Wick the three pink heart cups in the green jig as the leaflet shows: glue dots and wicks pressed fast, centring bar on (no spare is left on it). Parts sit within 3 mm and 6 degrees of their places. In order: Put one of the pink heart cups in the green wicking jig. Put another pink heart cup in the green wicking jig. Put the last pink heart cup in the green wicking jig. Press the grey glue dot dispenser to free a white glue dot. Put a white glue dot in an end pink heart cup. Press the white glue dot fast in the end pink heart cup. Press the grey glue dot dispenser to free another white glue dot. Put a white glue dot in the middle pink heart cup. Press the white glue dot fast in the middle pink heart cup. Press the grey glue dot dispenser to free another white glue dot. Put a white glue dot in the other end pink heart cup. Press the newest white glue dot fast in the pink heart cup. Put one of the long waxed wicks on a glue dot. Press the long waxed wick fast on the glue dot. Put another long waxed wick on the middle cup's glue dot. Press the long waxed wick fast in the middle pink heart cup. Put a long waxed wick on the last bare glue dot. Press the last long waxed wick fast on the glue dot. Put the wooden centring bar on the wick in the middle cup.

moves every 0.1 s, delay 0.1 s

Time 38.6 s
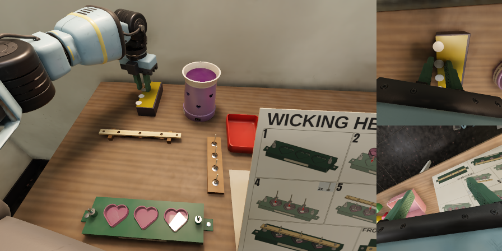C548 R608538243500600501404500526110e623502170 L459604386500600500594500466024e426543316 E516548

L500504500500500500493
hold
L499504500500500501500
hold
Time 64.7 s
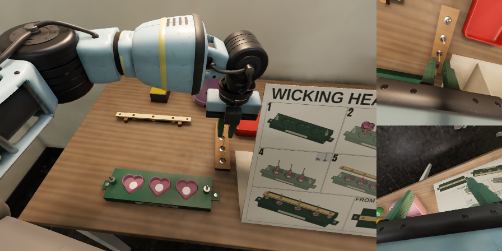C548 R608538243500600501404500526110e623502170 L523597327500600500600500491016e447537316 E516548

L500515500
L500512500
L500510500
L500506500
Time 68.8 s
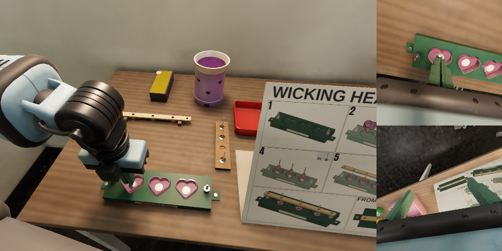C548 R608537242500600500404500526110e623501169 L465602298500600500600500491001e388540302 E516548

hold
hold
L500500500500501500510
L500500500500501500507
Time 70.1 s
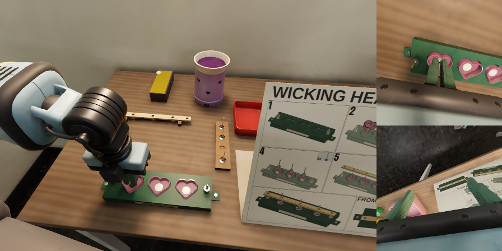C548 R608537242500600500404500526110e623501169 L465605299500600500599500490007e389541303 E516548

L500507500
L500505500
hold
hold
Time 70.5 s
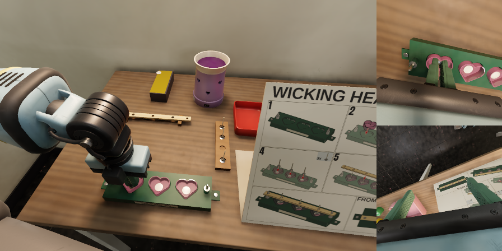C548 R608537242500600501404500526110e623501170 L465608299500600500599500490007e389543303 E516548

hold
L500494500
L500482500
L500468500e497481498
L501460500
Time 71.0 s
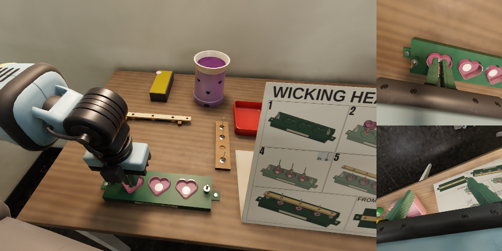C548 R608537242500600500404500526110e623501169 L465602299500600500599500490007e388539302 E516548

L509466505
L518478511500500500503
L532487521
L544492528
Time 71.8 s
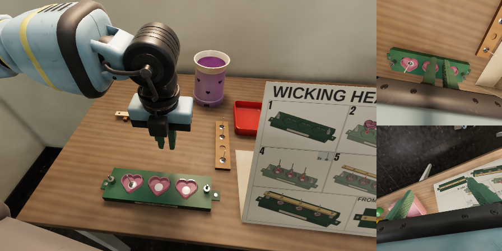C548 R608537242500600500404500526110e623501169 L492587316500600500599500490014e418531314 E516548

L551502532
L551505532
L547508529
L540512525
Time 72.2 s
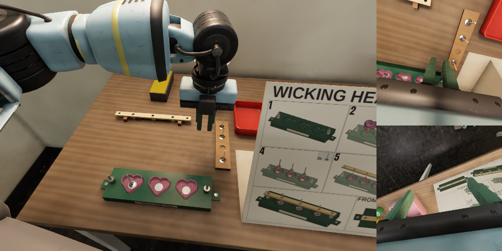C548 R608537242501600500404500526110e623501169 L514589330500600499599500490014e441533316 E516548

L526514517
L513513509
L504508505
L501504502
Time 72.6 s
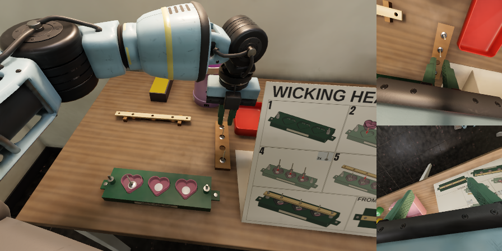C548 R608537242501600500404500526110e623501169 L524593335500600499599500490014e450536315 E516548

hold
hold
L500509500
L500517500501499500500
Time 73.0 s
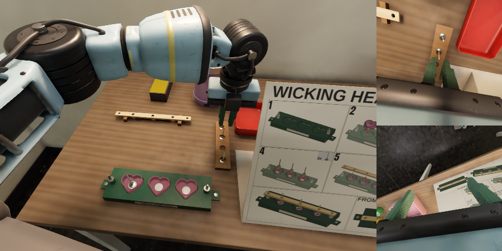C548 R608537242500600500404500526110e623501169 L524594336500600500599500490014e450537315 E516548

L500518500
L500515500500500500500
L500512500
L500510500
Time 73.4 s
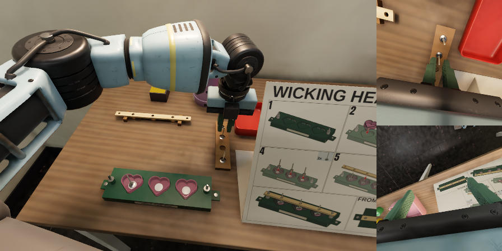C548 R608537242500600500404500526110e623501169 L524602336500600500600500490014e450541315 E516548

L500506500
L500503500
hold
L500501500500500500486
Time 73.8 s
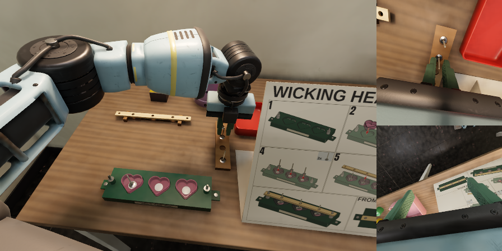C548 R608537242500600500404500526110e623501169 L524604336500600500600500490014e450542315 E516548

hold
hold
hold
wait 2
L500492500
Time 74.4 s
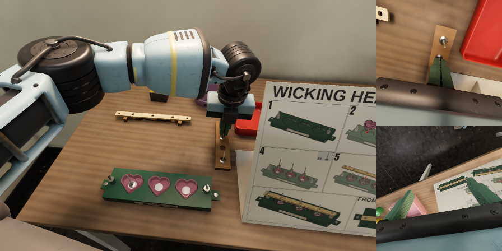C548 R608537242500600500404500526110e623501169 L524605336500600500600500490001e450542315 E516548

L497483499
L484475495e481482502
L470473489
L458479482
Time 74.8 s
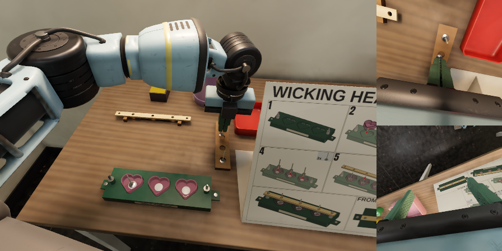C548 R608537242500600500404500526110e623501169 L521599335500600500600500490001e447538316 E516548

L451489475
L451494468
L454497463
L458501458
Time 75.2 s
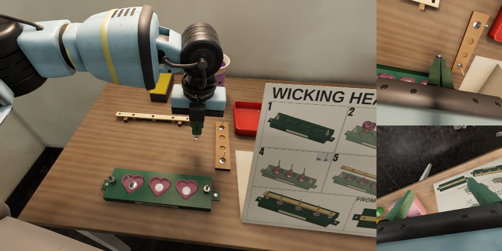C548 R608538243500600501404500526110e623501169 L499592323500600501600500490001e420534315 E516548

L463503454e464500492
L470506454e474498492
L476507457
L486508470
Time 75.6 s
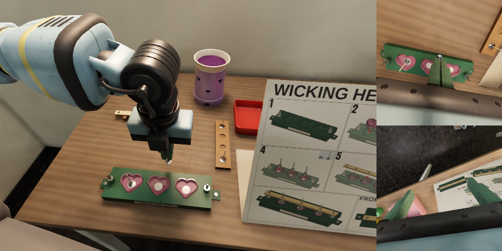C548 R608537242500600501404500526110e623501169 L484593303501600502600500490001e407533311 E516548

L492511482
L497507493
L499504498
L500502500499500500500
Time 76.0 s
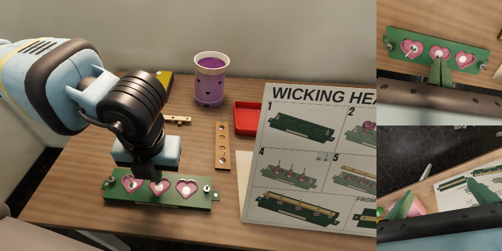C548 R608537243500600500404500526110e623501169 L481597296500600501600500490001e406536311 E516548

hold
hold
hold
L500505500
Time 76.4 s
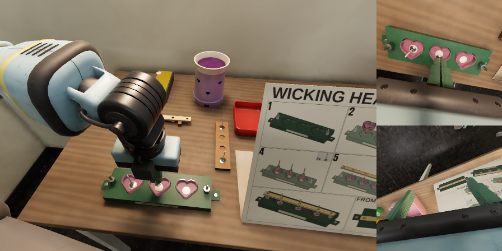C548 R608537243500600500404500526110e623501169 L481597297500600500600500490001e406536311 E516548

L500510499
L500511499
L500509500
L500506500
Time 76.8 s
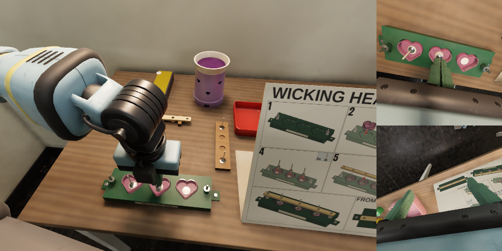C548 R608537242500600500404500526110e623501169 L481600296500600500600500490001e406538311 E516548

L500504500
hold
hold
hold
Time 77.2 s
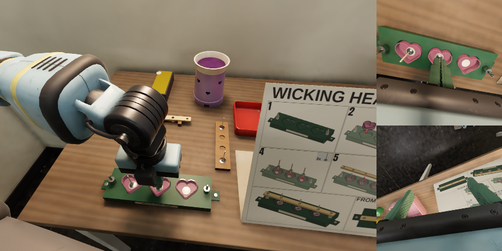C548 R608537242500600500404500526110e623501169 L481602296500600500600500490001e406539312 E516548

L500500500500500500510
L500500500500500500507
hold
hold
L500501501
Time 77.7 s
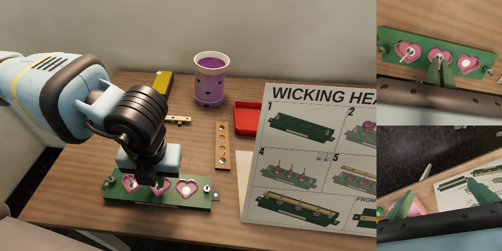C548 R608537242500600500404500526110e623501169 L481602296500600500600500490007e406539312 E516548

L500503503
L500506504
L500509502
L500510500
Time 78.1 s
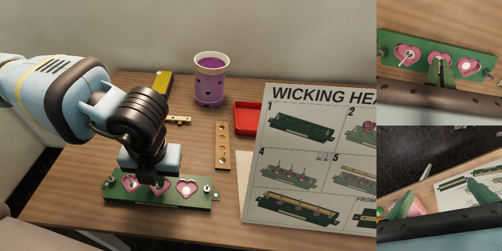C548 R608537242500600500404500526110e623501169 L481605297500600500600500490007e406541312 E516548

L501509500
L501508500
L500507500
L500505500
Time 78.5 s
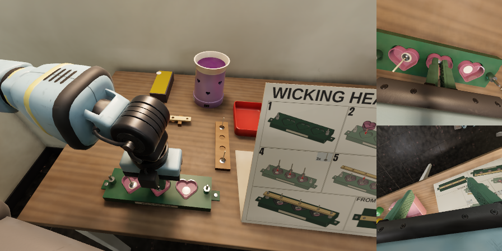C548 R608537243500600500404500526110e623501169 L482608297500600500600500490007e406542312 E516548

hold
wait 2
L500494500
L500483500e499487500
L500468500e498480499
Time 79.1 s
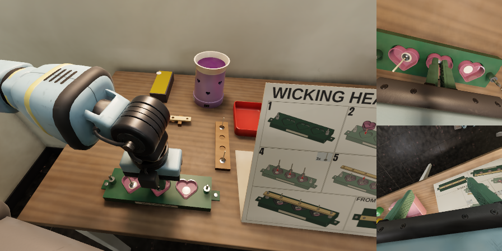C548 R608537242500600500404500526110e623501169 L482606297500600500600500490007e406540312 E516548

L501460500e500476498
L506465506500503500500
L513477514500507500503
L523487525500513501500
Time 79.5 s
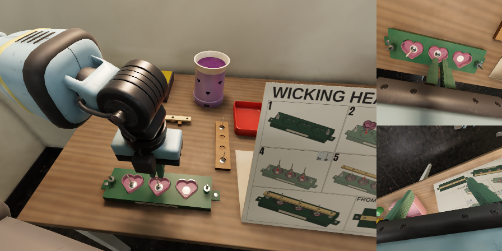C548 R608537242501600501404500526110e623501170 L483591299500600500599500487007e408532312 E516548

L532493535500519501500
L537496541500524500500
L538498542501528500505
L538499542501530500500
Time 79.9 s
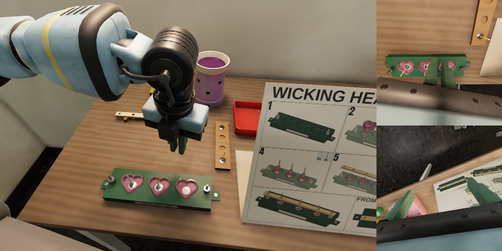C548 R608537242501600500404500526110e623501169 L497588315500600499590500457014e423532315 E516548

L538500542501530500500
L538503542501529500500
L538505542501528500500
L535508539501524500500
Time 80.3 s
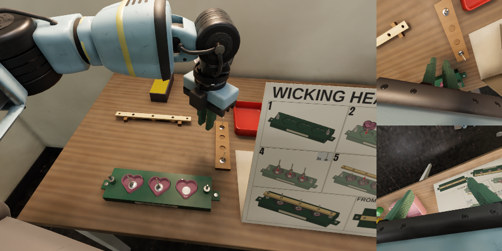C548 R608537242501600500404500526110e623501169 L514589333499600499563500422014e442535316 E516548

L530512534501519499500
L520514523501512499500
L510513512501506500500
L503508505
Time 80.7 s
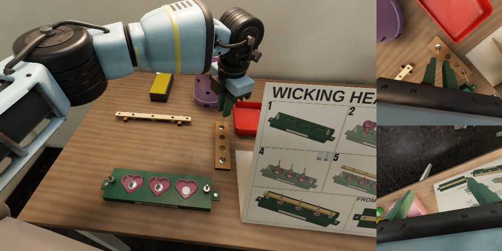C548 R608537242501600500404500526110e623501169 L525593345500600499543499409014e455538314 E516548

L501503501501501500500
L500501500
hold
hold
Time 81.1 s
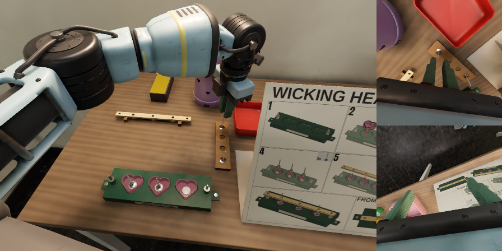C548 R608537242500600500404500526110e623501169 L525595346500600500541500409014e455539314 E516548

hold
L500508501
L500516501
L500517500
L500514500
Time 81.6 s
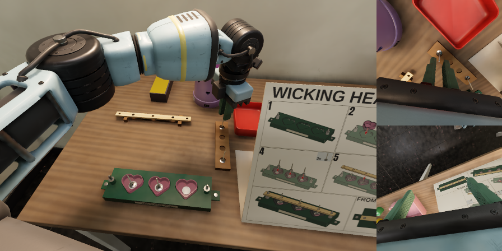C548 R608537242500600500404500526110e623501169 L525598346500600500541500409014e455541314 E516548

L500512500500500499500
L500509500
L499506500
L500503500
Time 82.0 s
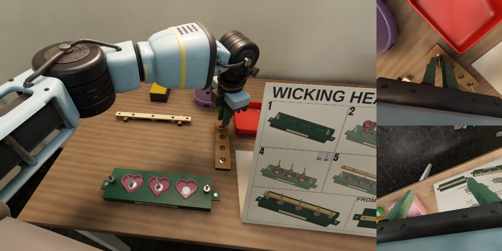C548 R608537242500600500404500526110e623501169 L525604346500600500541500409014e455544314 E516548

hold
hold
L500500500500500500486
hold
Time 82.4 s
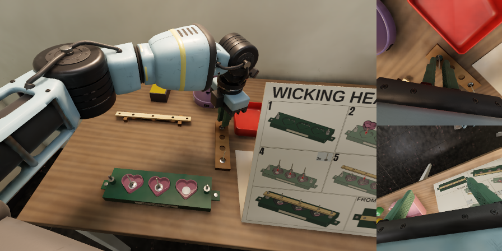C548 R608537242500600500404500526110e623501169 L525604346500600500541500409014e455544314 E516548

hold
hold
hold
hold
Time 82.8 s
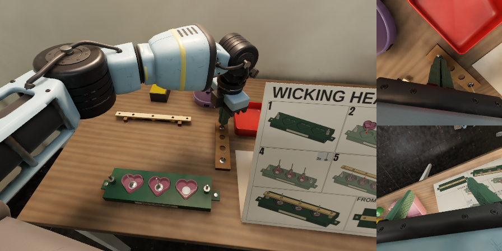C548 R608537242500600500404500526110e623501169 L525604346500600500541500409001e455544314 E516548

L500492500
L497483498500498500500
L486476489500491500500e481482505
L474474479500484500500
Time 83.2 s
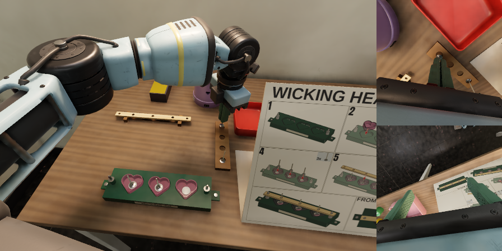C548 R608537242500600500404500526110e623501169 L523598344500600500547500411001e451539315 E516548

L466480469500478500500
L463488461499472500500
L464495455499469500500
L469498451499468500500
